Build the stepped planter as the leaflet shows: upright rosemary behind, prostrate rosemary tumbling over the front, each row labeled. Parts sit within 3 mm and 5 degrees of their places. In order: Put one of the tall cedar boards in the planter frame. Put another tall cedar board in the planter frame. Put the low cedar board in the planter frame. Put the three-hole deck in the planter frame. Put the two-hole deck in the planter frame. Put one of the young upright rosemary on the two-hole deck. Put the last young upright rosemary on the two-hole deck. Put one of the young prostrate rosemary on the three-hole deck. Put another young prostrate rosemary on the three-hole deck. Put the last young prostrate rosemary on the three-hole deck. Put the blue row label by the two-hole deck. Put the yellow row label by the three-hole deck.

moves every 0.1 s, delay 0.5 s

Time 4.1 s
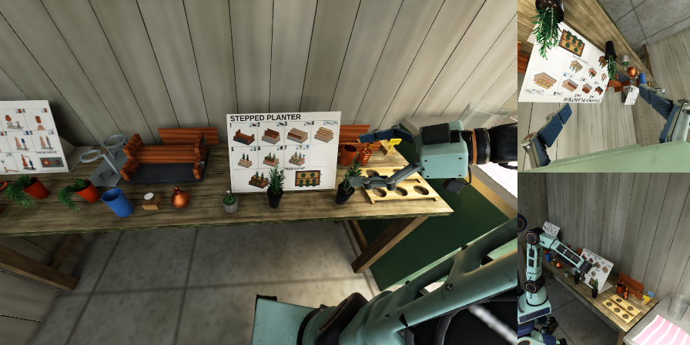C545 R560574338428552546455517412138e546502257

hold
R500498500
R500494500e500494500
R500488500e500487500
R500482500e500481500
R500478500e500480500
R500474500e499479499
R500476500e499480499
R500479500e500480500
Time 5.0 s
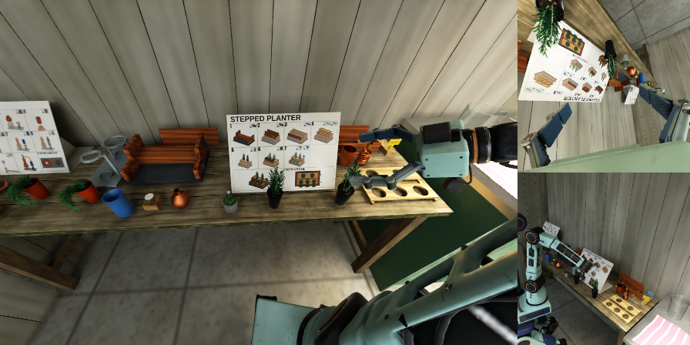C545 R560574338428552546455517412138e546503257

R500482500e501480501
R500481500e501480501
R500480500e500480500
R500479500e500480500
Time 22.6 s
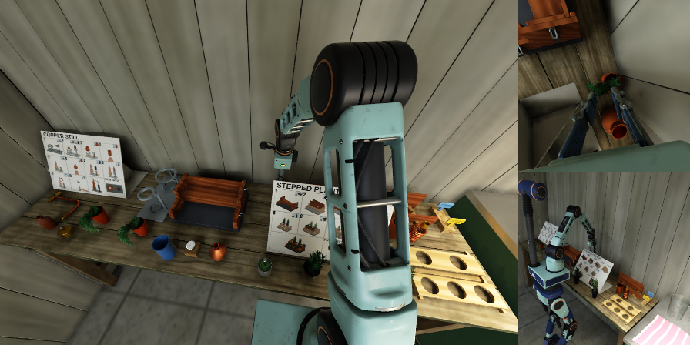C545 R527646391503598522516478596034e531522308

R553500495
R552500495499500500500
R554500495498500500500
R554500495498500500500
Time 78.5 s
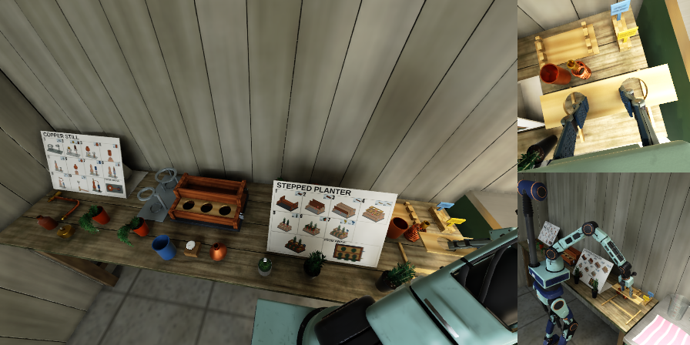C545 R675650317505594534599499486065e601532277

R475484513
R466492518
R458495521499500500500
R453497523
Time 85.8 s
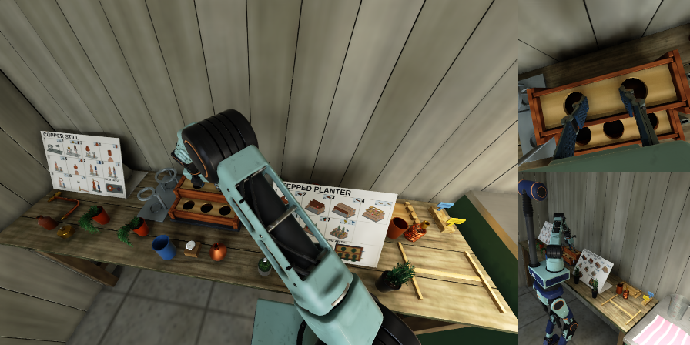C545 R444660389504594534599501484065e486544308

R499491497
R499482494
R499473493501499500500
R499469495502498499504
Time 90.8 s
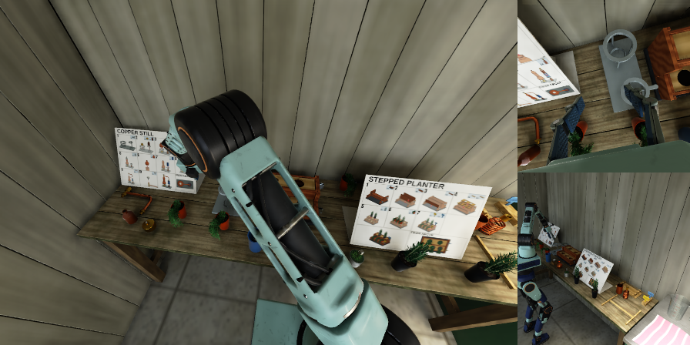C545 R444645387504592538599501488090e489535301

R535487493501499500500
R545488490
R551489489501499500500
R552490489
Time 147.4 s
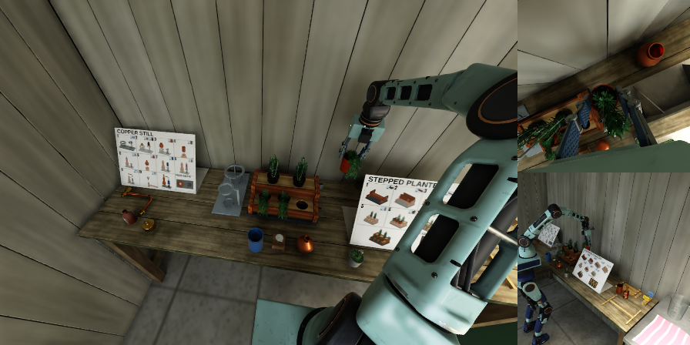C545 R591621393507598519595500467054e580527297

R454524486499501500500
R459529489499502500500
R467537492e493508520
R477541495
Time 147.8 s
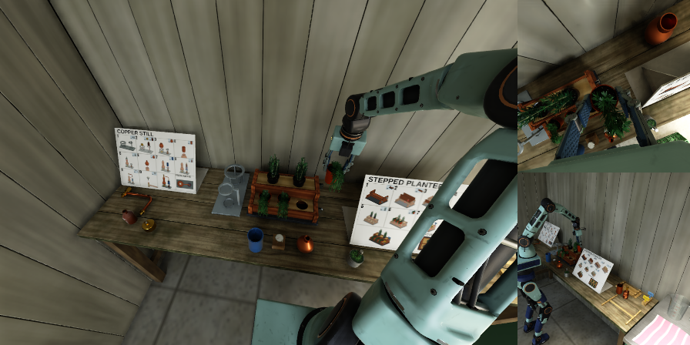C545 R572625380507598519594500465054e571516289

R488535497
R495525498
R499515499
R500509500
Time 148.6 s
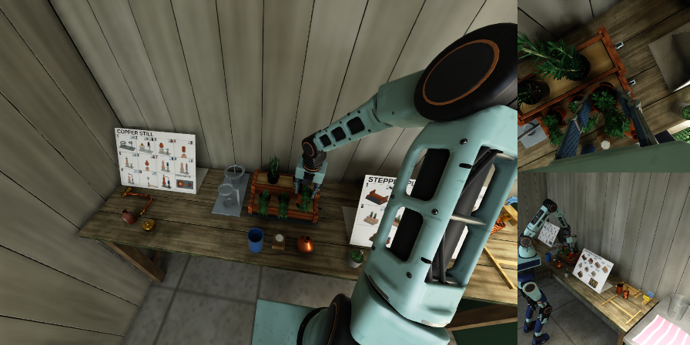C545 R548651373508598517593500462054e561519301

hold
R502508501
R503516501
R501520501501500501500
R500520500
R500519500
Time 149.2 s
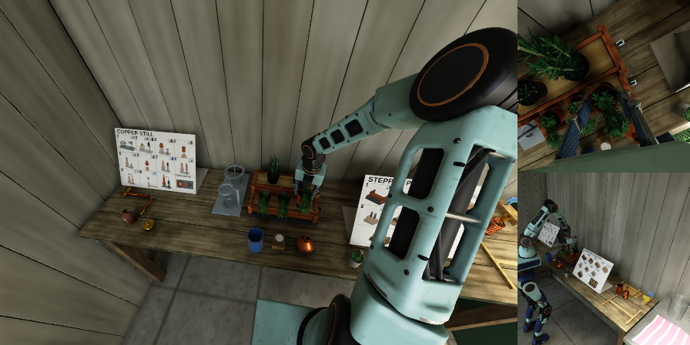C545 R548652373508598518593500462054e561520302

R500517500
R500512500
R500507500
hold
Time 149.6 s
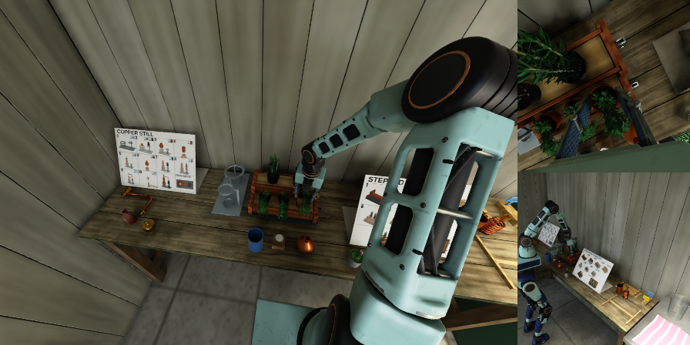C545 R549658373507598518593500462054e561523305

hold
R500501500500500500516
hold
hold
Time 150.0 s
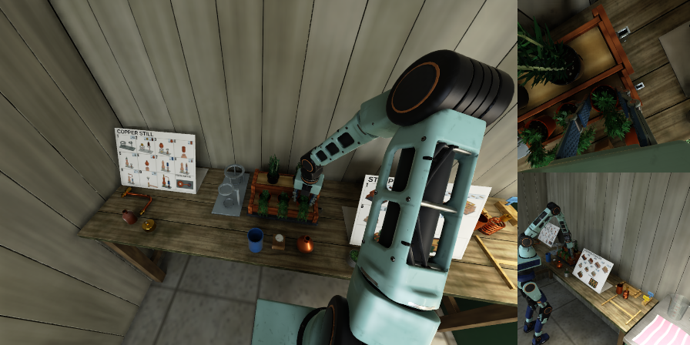C545 R549666374507598518593500462054e560527310

hold
R499498499
R499489498
R499479496e505489485
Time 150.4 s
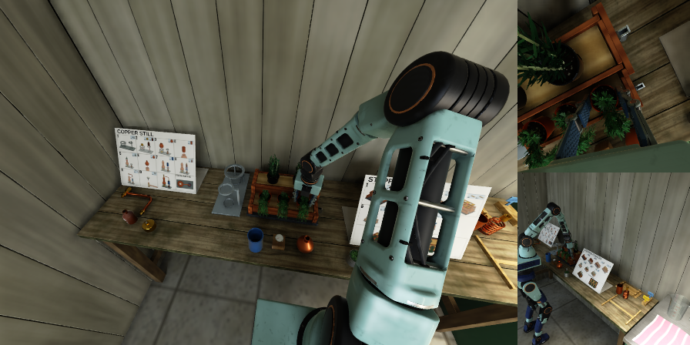C545 R549666374507598518593500462056e560527311

R499471494e505485479
R502466492e503482474
R511467488500499500500e505481470
R522469483501498499500e508480465
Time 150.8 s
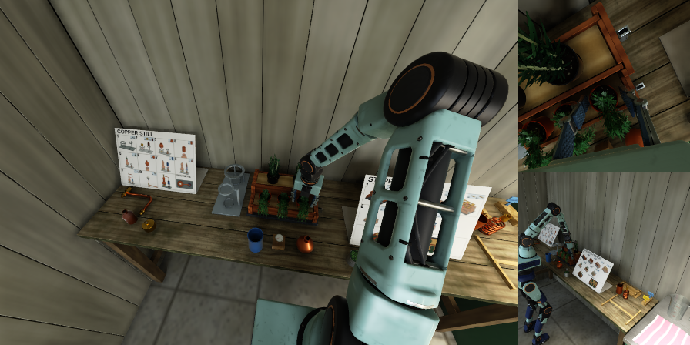C545 R549666374507598518593500462070e560527310

R531472479501498499500
R536476478501498500508
R539479478501498500500
R540482478502498500500
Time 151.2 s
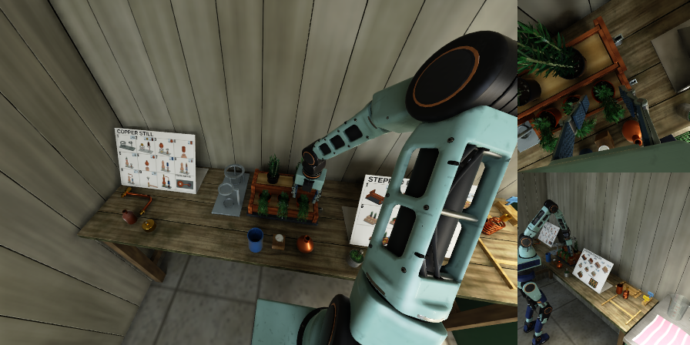C545 R549654371507598519593501462070e561520301

R540483478502497499500
R539483478501497499500
R539482478501498499500
R541482477502498499500
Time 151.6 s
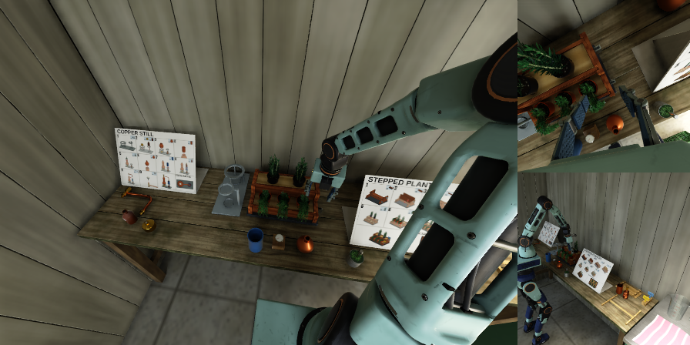C545 R561642363508597521594500465073e564512285

R538484478501497500500e501497474
R535485480501497500500e502499478
R527488486e501499484
R518492490501499499500e500499491
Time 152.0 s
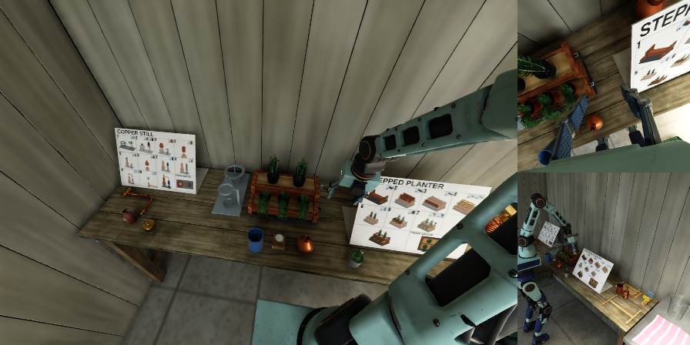C545 R578634353507597525595501469078e565508271

R511495494
R506497496
R503499498
R501500500
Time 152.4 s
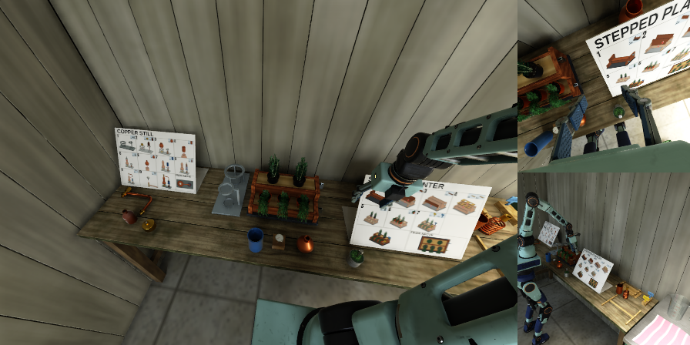C545 R597625343507596528596501473078e565505258

hold
hold
hold
B500499500
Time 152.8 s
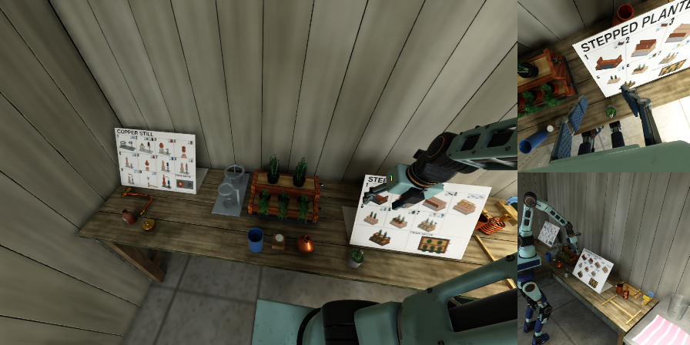C545 R601624341507595529596501474078e564505256

B500496500
B501493500
B501491500
B501488500
B501486500
B502483500
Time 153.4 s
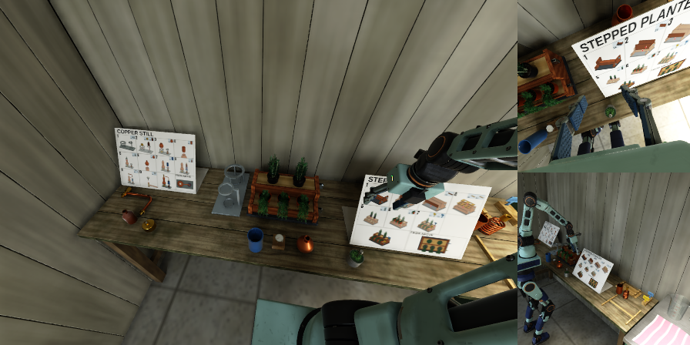C545 R601623340507596529596501474078e565505256

B502481500
B502478500
B502476500
B502474500
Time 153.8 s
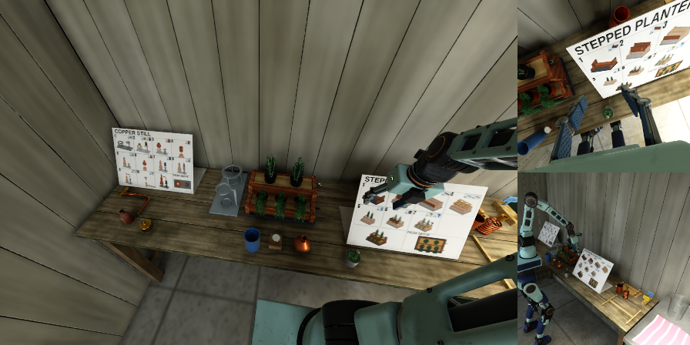C545 R601623340507596529596501474078e565505256

B502473501
B503471501
B503468500
B503467500
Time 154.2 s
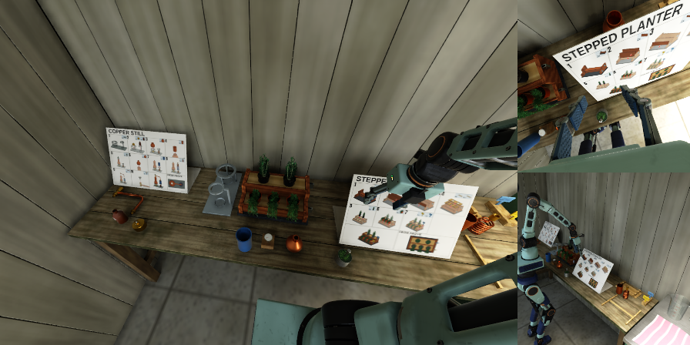C545 R601623340507596529596501474078e564505256

B503466500
B503465500
B503463500
B504461501
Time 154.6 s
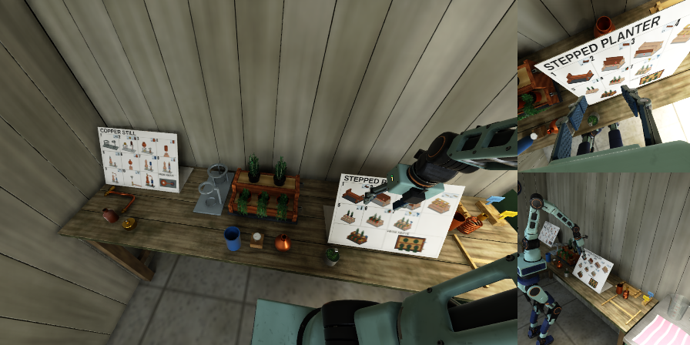C545 R601623341507596529596501474078e565505256

B504460501
B504460500
B503460500
B503461500
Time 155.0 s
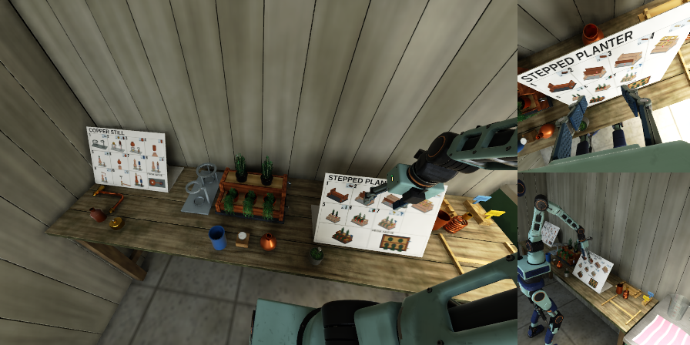C545 R601623340507596529596501474078e565505256

B503461500
B504460500
B504461500
B504461501
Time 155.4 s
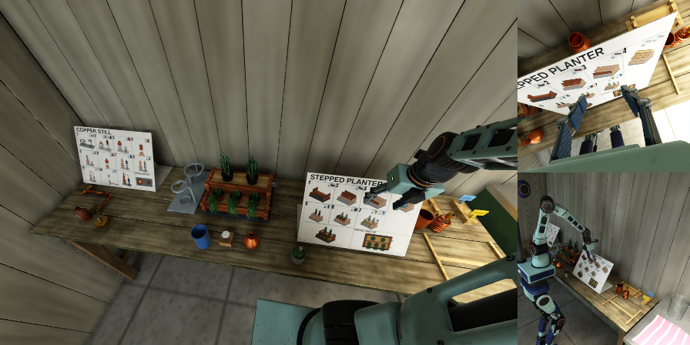C545 R601623340507596529596501474078e565505256

B503462501
B503462500
B503463500
B503465500
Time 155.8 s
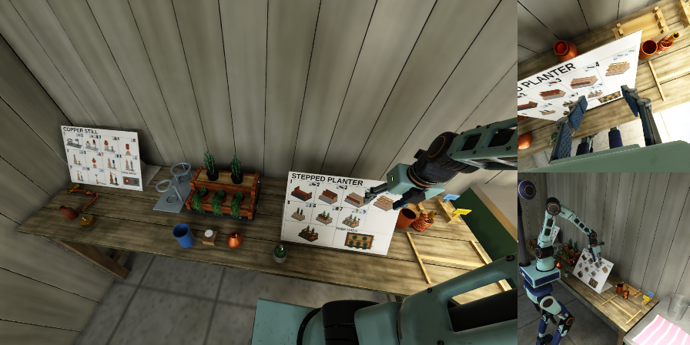C545 R601624341507596529596501474078e564505256

B503467500
B503467500
B503469500
B503472500
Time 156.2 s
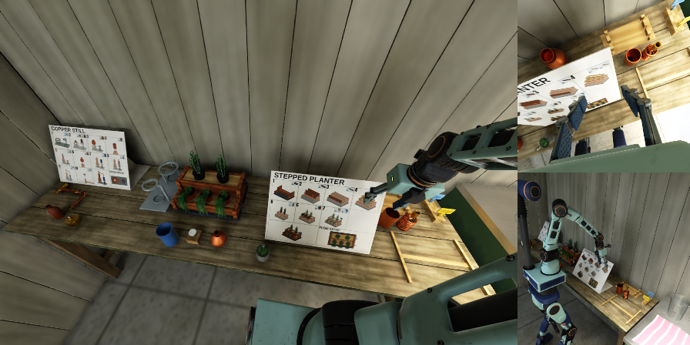C545 R601623341507596529596501474078e564505256

B503474501
B502475501
B502477500
B502479500
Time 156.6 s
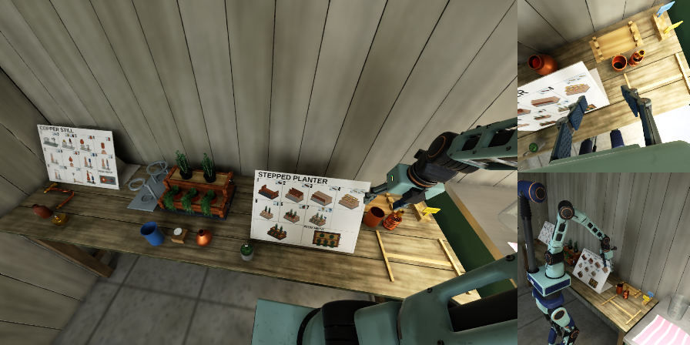C545 R601623341507596529596501474078e564505256

B502481500
B501484500
B501487500
B501490500
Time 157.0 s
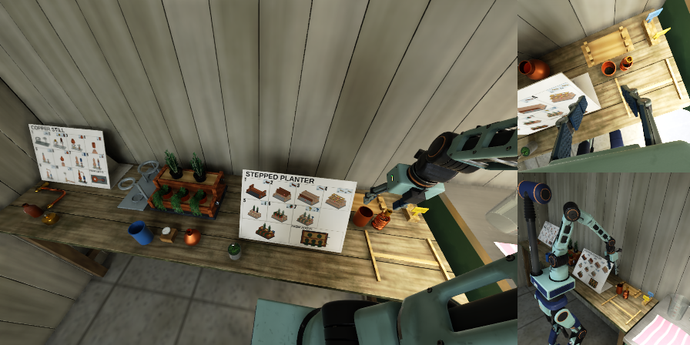C545 R601624340507596529596501474078e564505256

B501493500
B500495500
hold
hold
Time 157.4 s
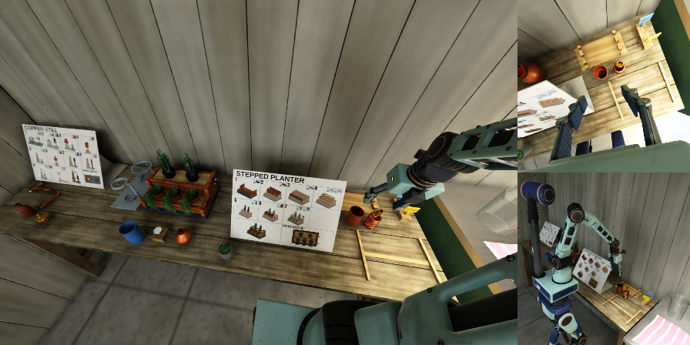C545 R601624340507596529596501474078e564505256

hold
hold
hold
R503496501
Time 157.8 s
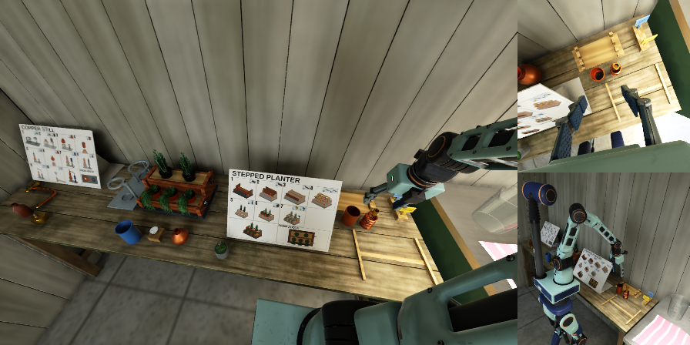C545 R601624341507596529596501474078e564505256

R508493502
R521499505501499500500
R534509509502498500500
R542518514502498500500
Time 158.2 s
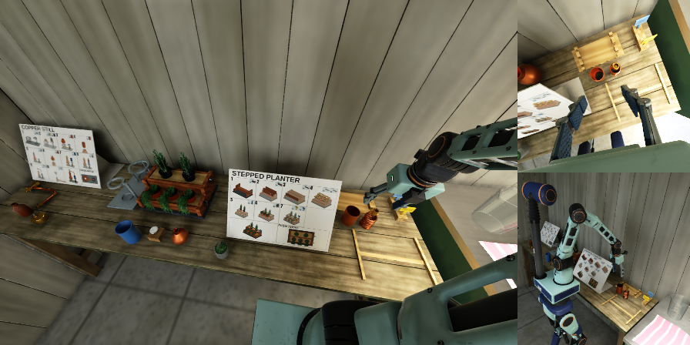C545 R601623341507596529596501474078e564505256

R543521518502498499500
R542522522502498499500
R541522525502498499500
R541522528502498498500
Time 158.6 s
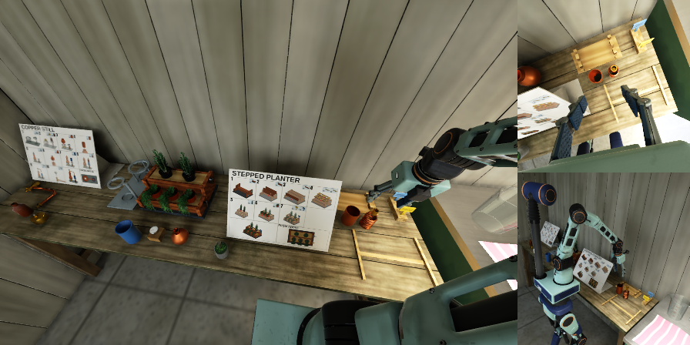C545 R606622342507595529597501474078e568506256

R540522529503498498500
R539521528503498498500
R540521528503498498500e530538517
R539521529503498499500
